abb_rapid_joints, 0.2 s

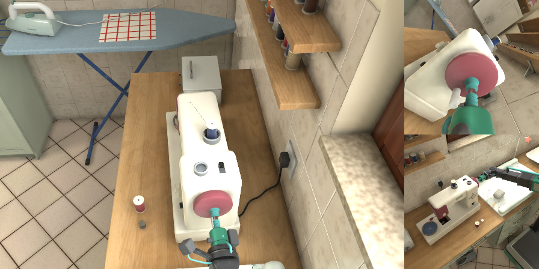R joints 73 80 70 104 93 -77 -168, 434 -602 1045, 100 7 0, 2 -39 92, 40. Torso joints 659. Camera 36 -553 1747, 67 -4 -74, -6 -100 0
MoveAbsJ [72.7,80.0,70.1,104.4,92.5,-76.9,-167.5], vmax, fine, tool0;
g_MoveTo 40.0;
Set_torso [658.6];

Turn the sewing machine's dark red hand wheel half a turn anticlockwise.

MoveAbsJ [73.6,79.9,68.8,103.1,92.4,-77.7,-167.5], vmax, fine, tool0;
